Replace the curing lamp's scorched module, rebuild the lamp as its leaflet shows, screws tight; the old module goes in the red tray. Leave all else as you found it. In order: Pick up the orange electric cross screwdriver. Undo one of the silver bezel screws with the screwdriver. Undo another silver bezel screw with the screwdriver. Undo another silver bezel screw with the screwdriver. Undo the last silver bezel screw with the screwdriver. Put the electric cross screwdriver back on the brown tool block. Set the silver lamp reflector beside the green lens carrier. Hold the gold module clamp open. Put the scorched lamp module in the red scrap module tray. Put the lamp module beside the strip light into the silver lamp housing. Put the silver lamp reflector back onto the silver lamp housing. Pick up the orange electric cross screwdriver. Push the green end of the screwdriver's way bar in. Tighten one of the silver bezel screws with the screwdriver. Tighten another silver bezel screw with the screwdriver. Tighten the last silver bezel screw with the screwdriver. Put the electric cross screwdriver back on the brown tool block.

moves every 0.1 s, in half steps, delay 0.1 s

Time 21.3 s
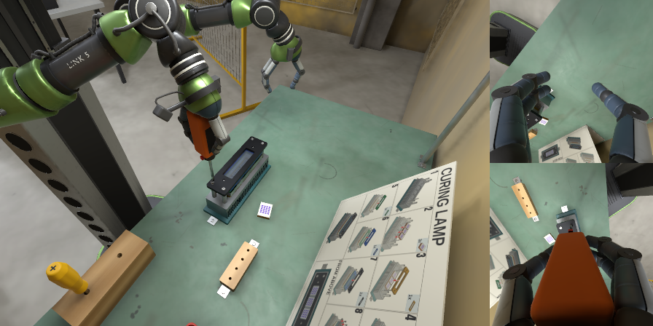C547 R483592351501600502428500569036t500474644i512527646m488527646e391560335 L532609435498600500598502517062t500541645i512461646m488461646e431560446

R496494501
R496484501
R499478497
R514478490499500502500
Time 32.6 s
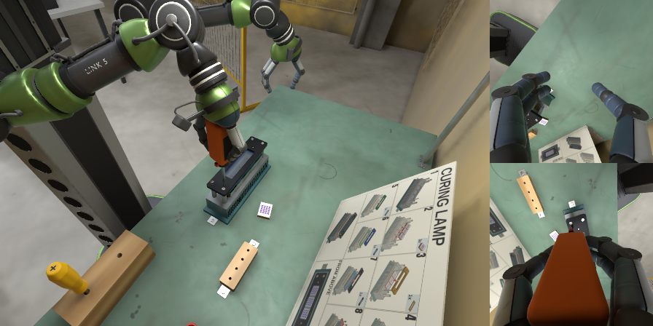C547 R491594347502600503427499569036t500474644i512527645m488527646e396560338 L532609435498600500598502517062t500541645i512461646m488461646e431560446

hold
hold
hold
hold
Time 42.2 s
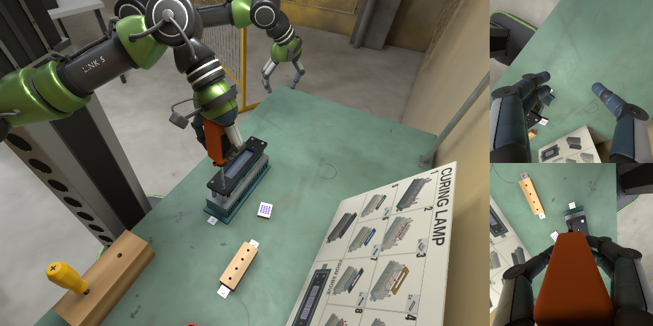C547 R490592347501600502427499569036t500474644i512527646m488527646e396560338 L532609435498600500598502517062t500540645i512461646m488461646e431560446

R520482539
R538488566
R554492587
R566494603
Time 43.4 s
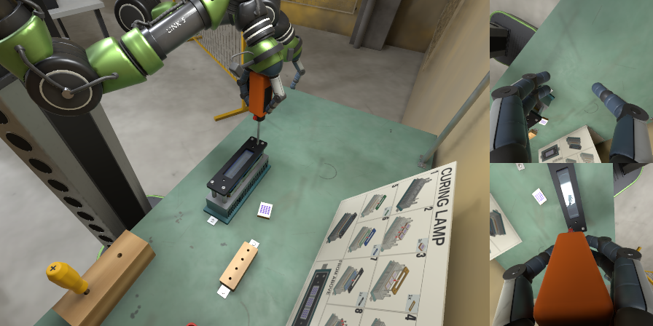C547 R514589384501600503428499569036t500474644i512527646m488527646e428555354 L532609435498600500598502517062t500541645i512461646m488461646e431560446

R507508515
R502508505
hold
R498500499
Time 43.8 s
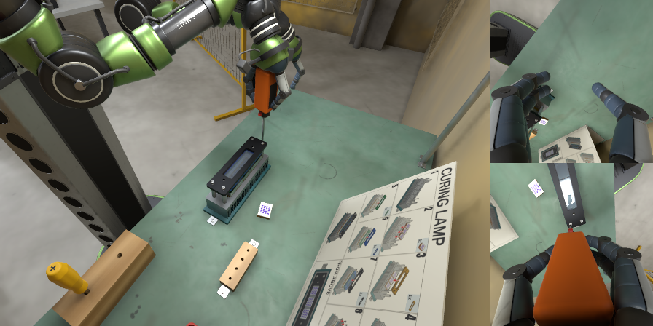C547 R516590387501600503427499569036t500474644i512527646m488527646e429555356 L532609435498600500598502517062t500541645i512461646m488461646e431560446

hold
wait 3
R498500499
R498504499
R498508499
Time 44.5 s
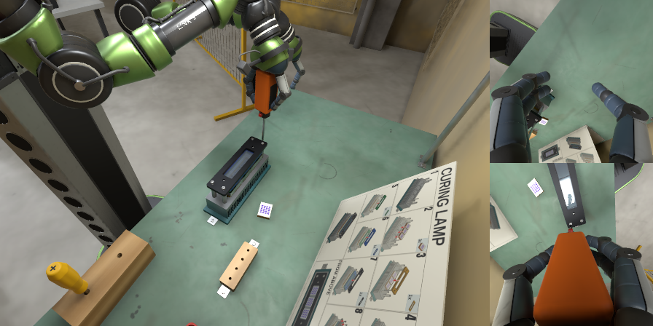C547 R516591387501600503427499569036t500474644i512527646m488527646e429555356 L532609435498600500598502517062t500540645i512461646m488461646e431560446

R498510499
R496516499
R496520499
hold
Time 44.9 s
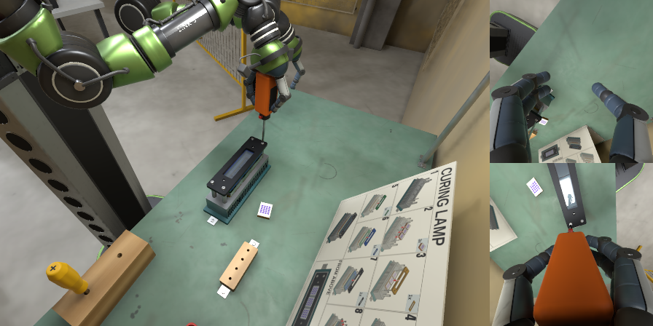C547 R516593387501600503427499569036t500474644i512527646m488527646e429555355 L532609435498600500598502517062t500540645i512461646m488461646e431560446

hold
hold
hold
hold
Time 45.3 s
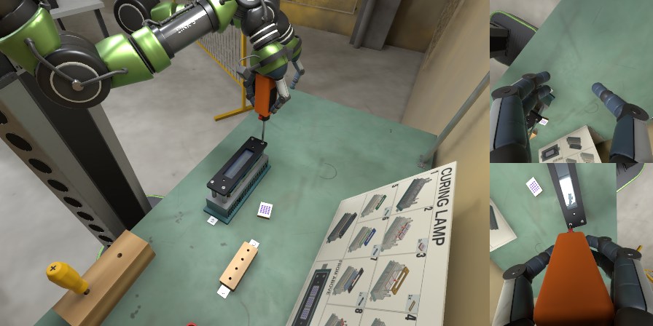C547 R516594388501600503428499569036t500474644i512527646m488527646e429555355 L532609435498600500598502517062t500540645i512461646m488461646e431560446

R496510499
R496512499
hold
hold
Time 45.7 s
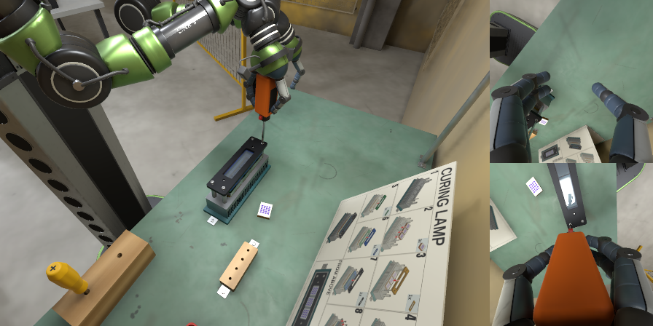C547 R516594388501600503428499569036t500474644i512527646m488527646e429555355 L532609435498600500598502517062t500541645i512461646m488461646e431560446

hold
R496514499
hold
hold
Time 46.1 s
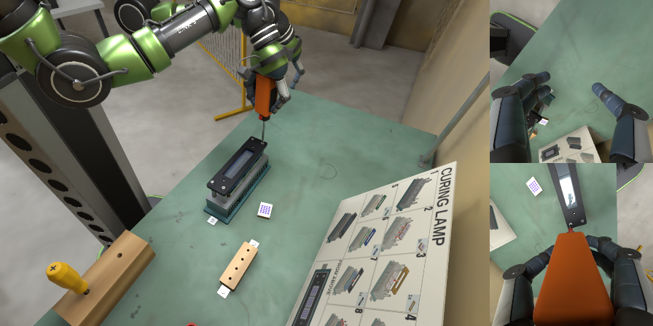C547 R516594388502600503428499569036t500474644i512527646m488527646e429555356 L532609435498600500598502517062t500541645i512461646m488461646e431560446

hold
hold
hold
R495514496
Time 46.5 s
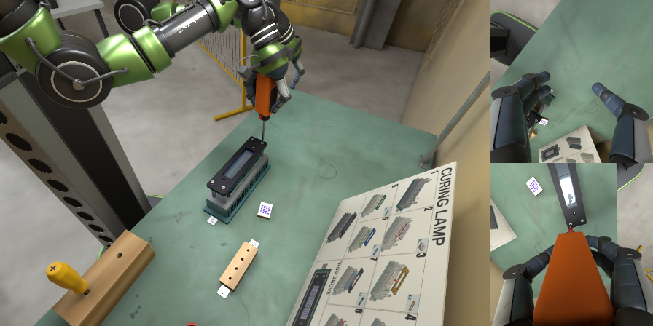C547 R516593388502600503428499569036t500474644i512527646m488527646e430555356 L532609435498600500598502517062t500541645i512461646m488461646e431560446

hold
hold
R494514498
hold
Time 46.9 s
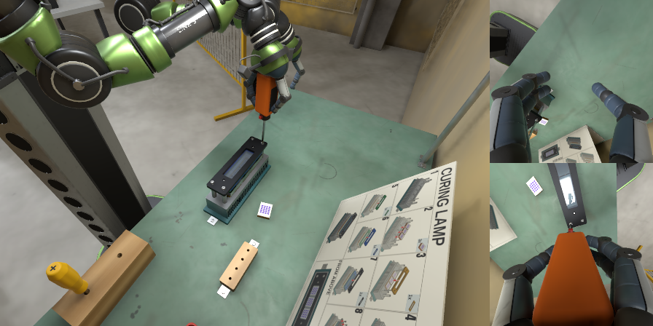C547 R516593388502600503427499569036t500474644i512527646m488527646e430555356 L532609435498600500598502517062t500541645i512461646m488461646e431560446

hold
hold
R494514498
hold
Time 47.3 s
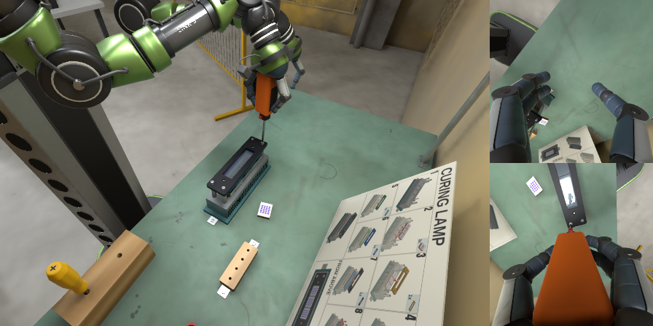C547 R516593388502600503428499569036t500474644i512527646m488527646e430555356 L532609435498600500598502517062t500540645i512461646m488461646e431560446

hold
hold
R494514498
hold
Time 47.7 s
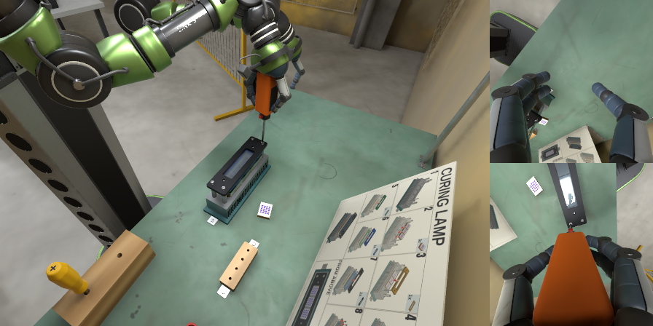C547 R516593388502600503428499569036t500474644i512527646m488527646e430555356 L532609435498600500598502517062t500541645i512461646m488461646e431560446

hold
hold
hold
hold
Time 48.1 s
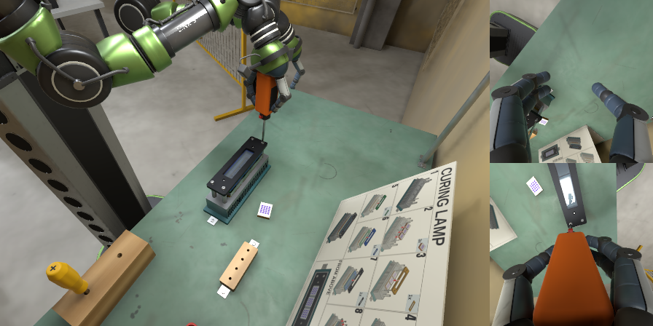C547 R516593388502600503428499569036t500474644i512527646m488527646e430555356 L532609435498600500598502517062t500541645i512461646m488461646e431560446

hold
hold
R495514496
R495512496
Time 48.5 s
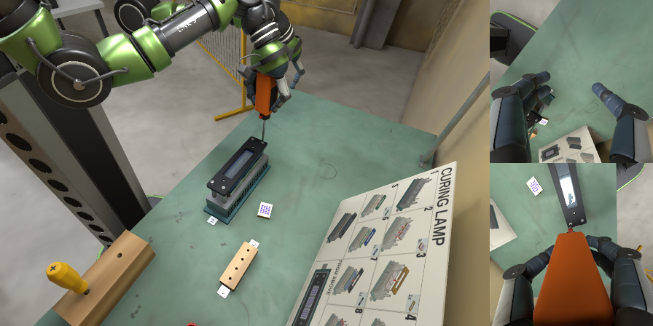C547 R516593388502600503427499569036t500474644i512527646m488527646e430555356 L532609435498600500598502517062t500541645i512461646m488461646e431560446

R495502496
R494494498
R494484498
R491476501
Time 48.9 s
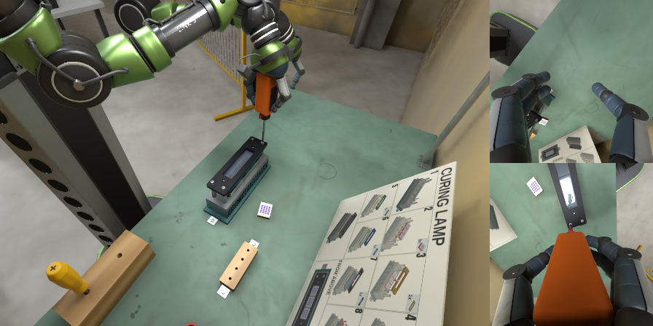C547 R516593387501600503428499569036t500474644i512527646m488527646e429555355 L532609435498600500598502517062t500540645i512461646m488461646e431560446

R478476509
R464482519501500498500
R454492522
R458498523
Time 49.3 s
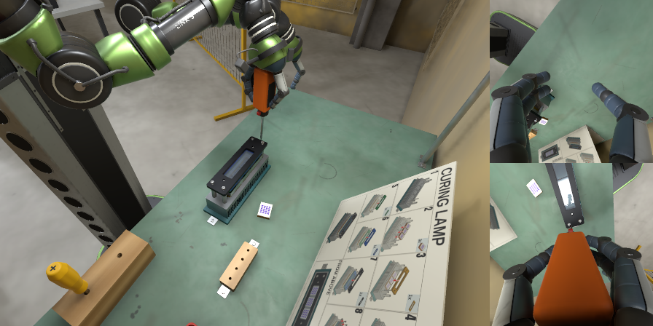C547 R513590389501600503428499569036t500474644i512527646m488527646e427555355 L532609435498600500598502517062t500541645i512461646m488461646e431560446

R469502515
R480506510502500501500
R490506503
hold
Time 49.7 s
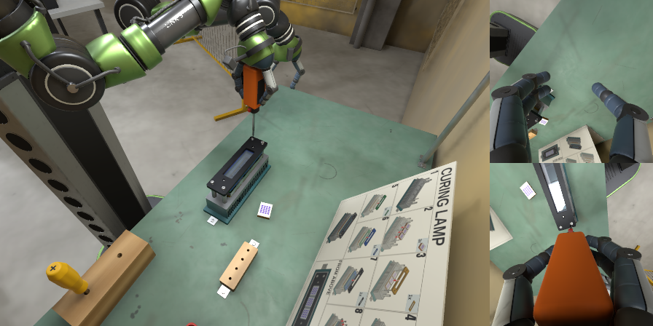C547 R508591392502600504428499569036t500474644i512527646m488527646e425556355 L532609435498600500598502517062t500541645i512461646m488461646e431560446

hold
hold
hold
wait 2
R498498499
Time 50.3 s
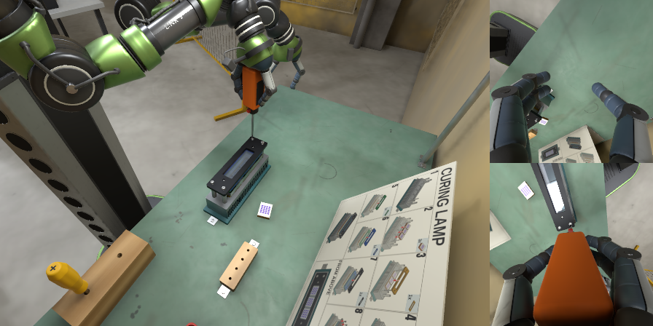C547 R508591392502600504427498569036t500474644i512527646m488527646e425556355 L532609435498600500598502517062t500541645i512461646m488461646e431560446

R501500498
R501504498
R499510497
R498516499
R496520499
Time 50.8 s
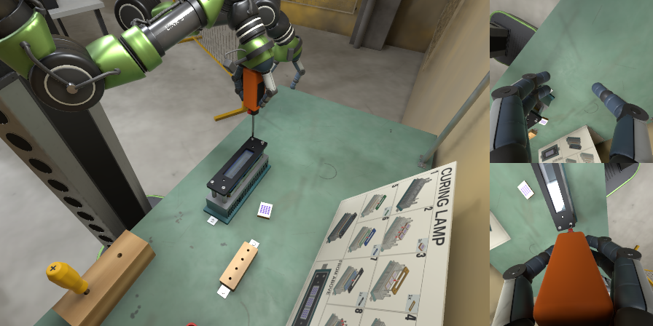C547 R509593392501600504427498569036t500474644i512527646m488527646e425556355 L532609435498600500598502517062t500541645i512461646m488461646e431560446

hold
R496510499
hold
hold
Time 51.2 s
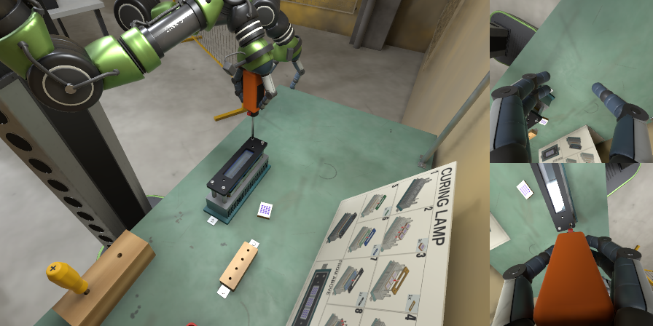C547 R509594392502600504428499569036t500474644i512527646m488527646e425556355 L532609435498600500598502517062t500540645i512461646m488461646e431560446

hold
hold
R496510499
R496512499
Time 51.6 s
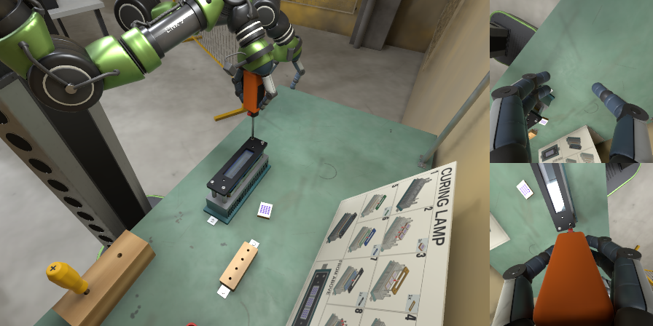C547 R509594392502600504428498569036t500474644i512527646m488527646e425556355 L532609435498600500598502517062t500541645i512461646m488461646e431560446

hold
hold
hold
hold
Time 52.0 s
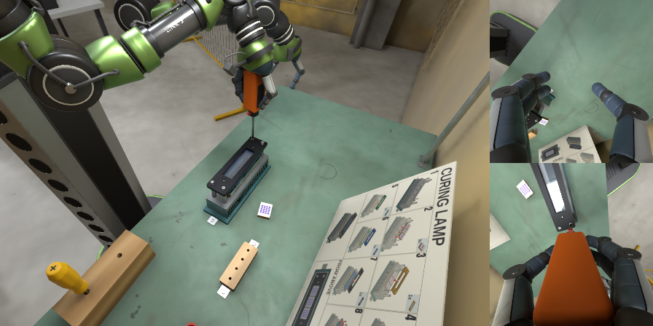C547 R509594392502600504428499569036t500474644i512527646m488527646e425556355 L532609435498600500598502517062t500541645i512461646m488461646e431560446

hold
hold
hold
hold
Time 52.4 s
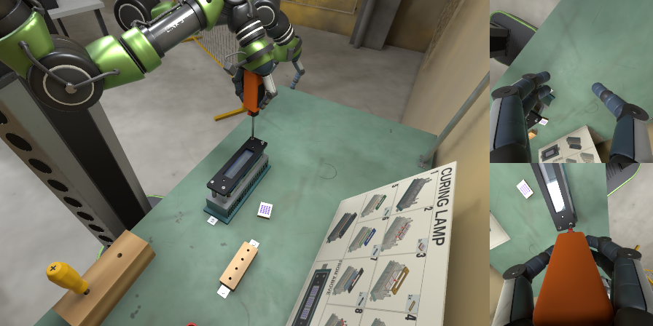C547 R509593392502600504428499569036t500474644i512527646m488527646e425556355 L532609435498600500598502517062t500541645i512461646m488461646e431560446

hold
hold
R494514498
R494512498
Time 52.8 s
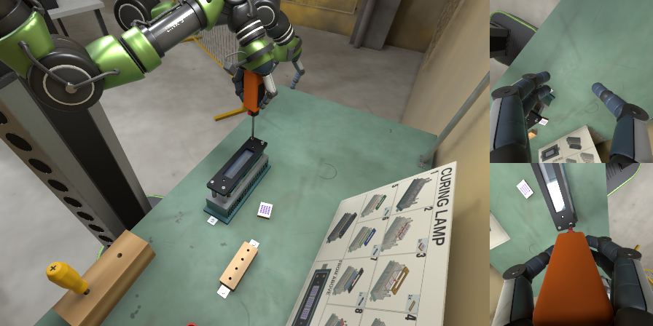C547 R509593392502600504428499569036t500474644i512527646m488527646e425556355 L532609435498600500598502517062t500541645i512461646m488461646e431560446

hold
hold
hold
hold
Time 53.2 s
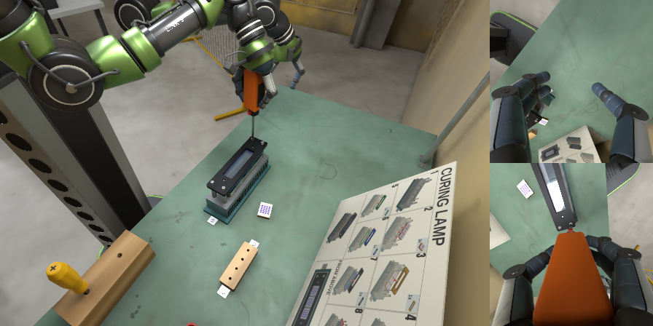C547 R509593392502600504428499569036t500474644i512527646m488527646e425556355 L532609435498600500598502517062t500540645i512461646m488461646e431560446

hold
hold
hold
R495514496
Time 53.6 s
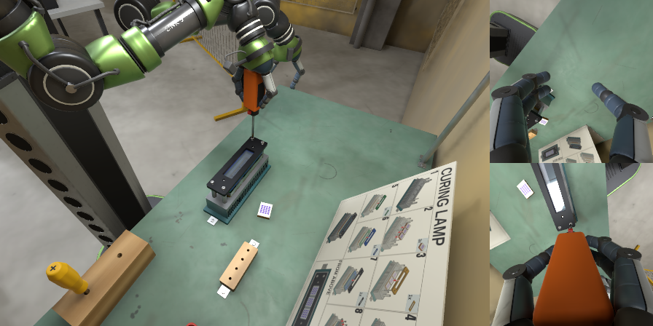C547 R509593392502600504428499569036t500474644i512527646m488527646e425556355 L532609435498600500598502517062t500540645i512461646m488461646e431560446

R495512496
hold
R494514498
hold
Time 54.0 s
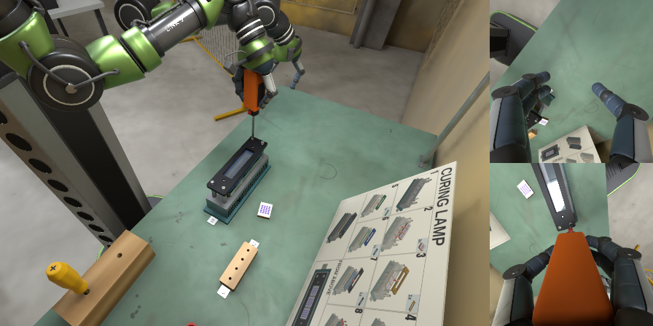C547 R509593392502600504428499569036t500474644i512527646m488527646e425556355 L532609435498600500598502517062t500541645i512461646m488461646e431560446

hold
hold
hold
hold
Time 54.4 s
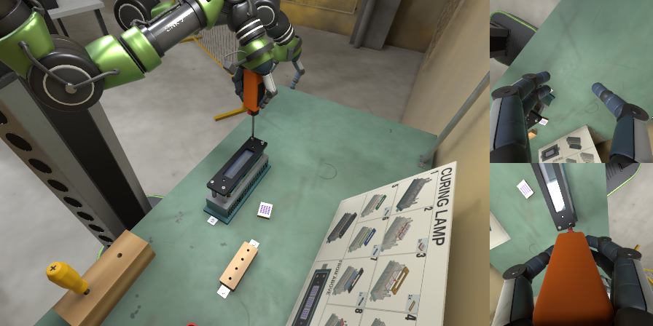C547 R509593392502600504428499569036t500474644i512527646m488527646e425556355 L532609435498600500598502517062t500540645i512461646m488461646e431560446

hold
R494512498
R494508498
R494500498
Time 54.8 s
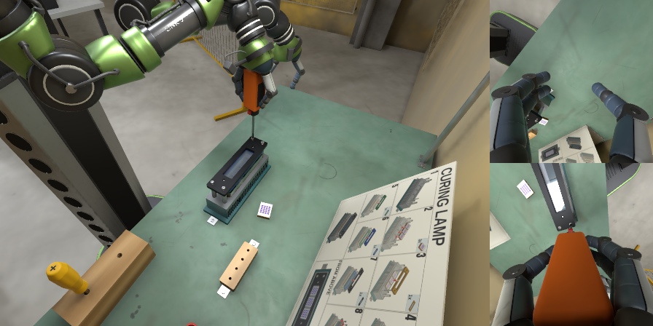C547 R509593392502600504428499569036t500474644i512527646m488527646e425556355 L532609435498600500598502517062t500541645i512461646m488461646e431560446

R494490498
R496480499
R490470492
R476464477
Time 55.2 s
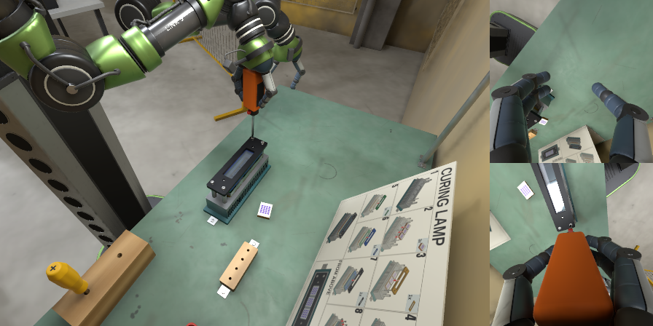C547 R509591392502600504427498569036t500474644i512527646m488527646e425556355 L532609435498600500598502517062t500541645i512461646m488461646e431560446

R455466453
R432464428
R414466406
R402468394
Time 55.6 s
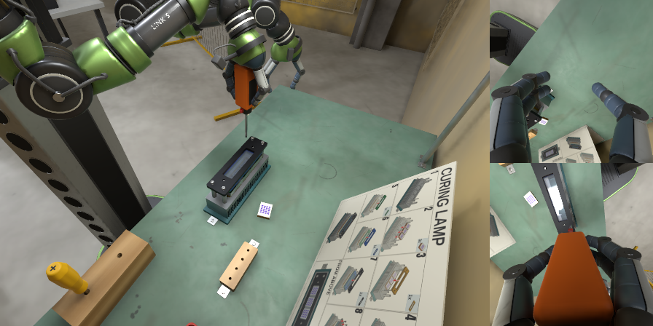C547 R501586383502600504427498569036t500474644i512527646m488527646e417558349 L532609435498600500598502517062t500540645i512461646m488461646e431560446

R397476390
R393486387500504500500
R393494388497512501500
R393504388497528501500
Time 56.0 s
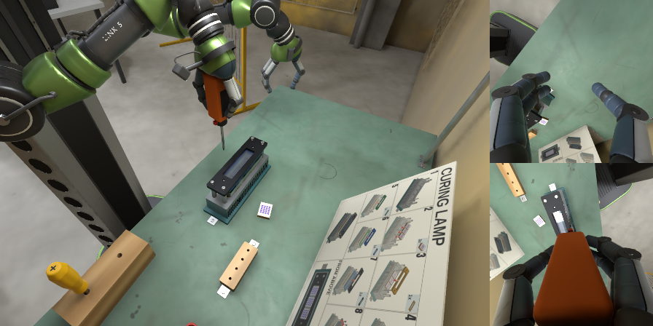C547 R487583368502600505428498569036t500474644i512527646m488527646e405560341 L532609435498600500598502517062t500540645i512461646m488461646e431560446

R394512391497546501500
R395520394497562501500
R400522397497570501500
R405524403497576501500
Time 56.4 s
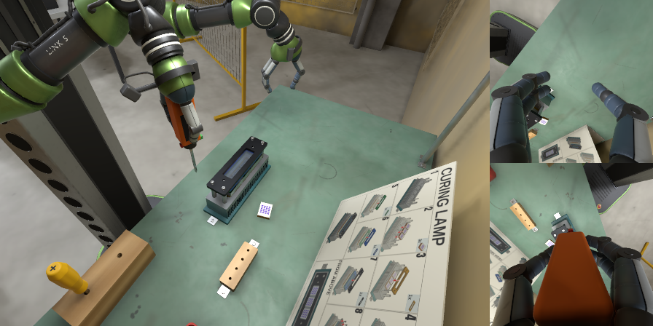C547 R469586348503600503451498587036t500474644i512527646m488527646e383558332 L532609435498600500598502517062t500541645i512461646m488461646e431560446

R408524406497578501500
R411524410497580501500
R411522410497580501500
R411522410498580499500
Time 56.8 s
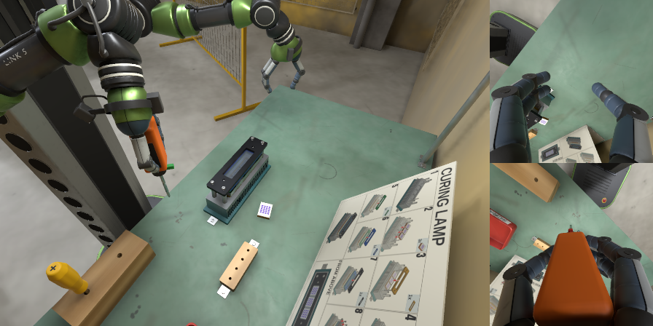C547 R456590334503600502491498600036t500474644i512527646m488527646e370555332 L532609435498600500598502517062t500541645i512461646m488461646e431560446

R408524406498578499500
R403526403498576499500
R404526405500570500500
R414524417500558500500
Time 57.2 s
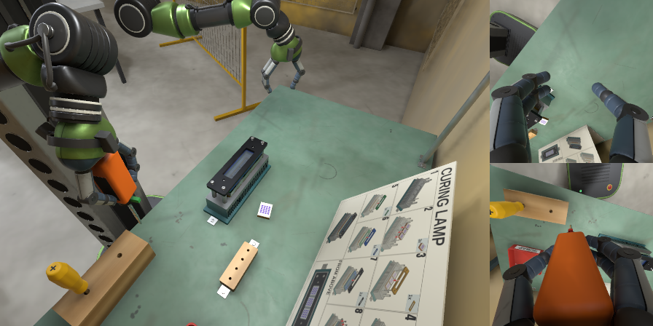C547 R442594318504600501531498595036t500474644i512527646m488527646e360551343 L532609435498600500598502517062t500541645i512461646m488461646e431560446

R433524436498542499500
R456528457
R474530476
R488522487
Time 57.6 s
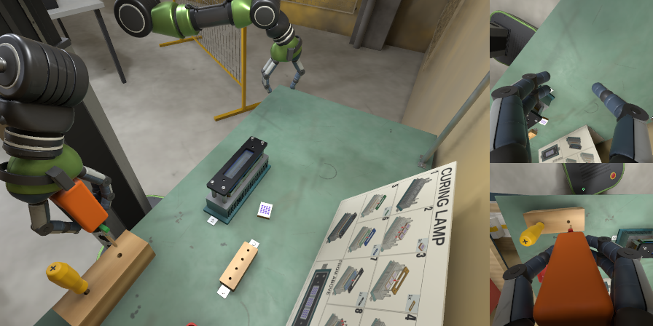C547 R433598310504600500548498588036t500474644i512527646m488527646e358548354 L532609435498600500598502517062t500541645i512461646m488461646e431560446

R493512495
hold
hold
hold
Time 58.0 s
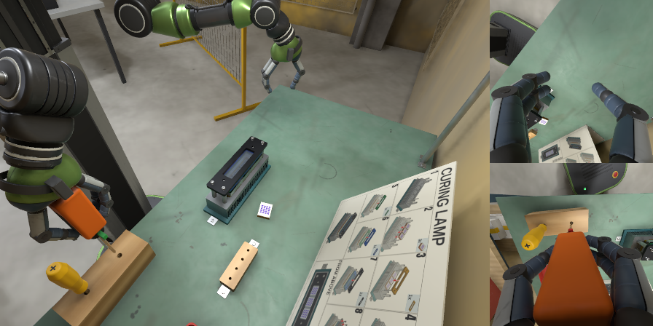C547 R433600309504600499548499588036t500474644i512527646m488527646e358548355 L532609435498600500598502517062t500540645i512461646m488461646e431560446

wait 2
R502510501
R504520499
R504532499
R502536501
